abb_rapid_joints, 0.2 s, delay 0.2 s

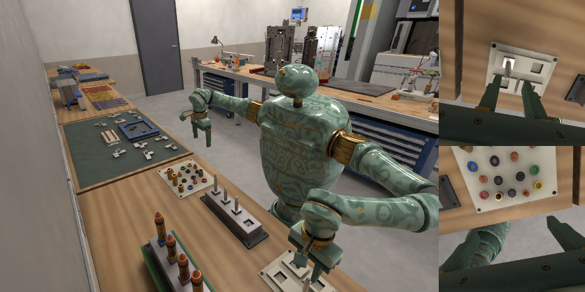R joints 117 75 -85 129 153 -129 101, 370 -321 184, 0 0 -100, 1 -100 0, 110. L joints 110 68 -91 100 136 -119 74, 486 386 137, -1 -1 -100, 1 -100 1, 34. Torso joints 265. Base. Camera 865 565 700, -49 -73 -48, -82 57 -2
T_ROB_R: MoveAbsJ [116.9,75.2,-85.3,128.8,152.7,-129.1,101.5], vmax, fine, tool0;
T_ROB_R: g_MoveTo 110.0;
T_ROB_L: MoveAbsJ [109.9,67.5,-91.0,100.3,135.8,-119.2,74.0], vmax, fine, tool0;
T_ROB_L: g_MoveTo 34.3;
Set_torso [264.6];
Set_base [0.0,0.0,0.0];

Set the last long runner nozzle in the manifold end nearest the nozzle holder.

T_ROB_R: MoveAbsJ [116.9,75.2,-85.3,128.9,152.7,-129.1,101.5], vmax, fine, tool0;
T_ROB_L: MoveAbsJ [109.6,68.0,-90.8,99.2,135.4,-119.5,72.5], vmax, fine, tool0;
Set_base [0.1,0.0,0.0];
